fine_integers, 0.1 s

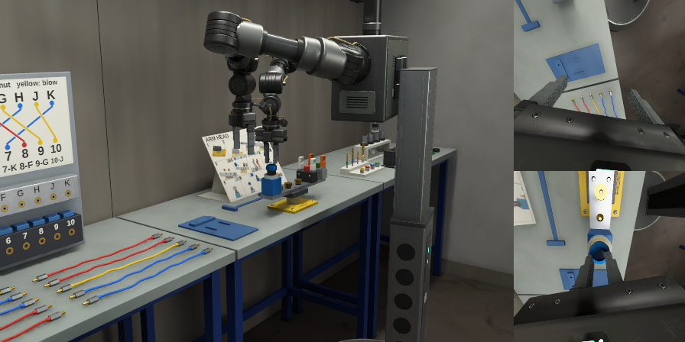R 400 58 214, 0 0 -100, -100 -4 0, 22. L 390 300 302, 0 0 -100, -76 65 0, 110. Base. Camera -407 1847 613, 43 -88 -22, -90 -43 -1
39977,5804,21416,-22649,21746,-36,2162,39024,30005,30209,13183,-28490,7,11000,0,0,0

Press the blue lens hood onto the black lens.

39905,5781,20701,-22649,21741,-27,2162,39007,30010,30203,13183,-28489,5,11000,-9,0,5
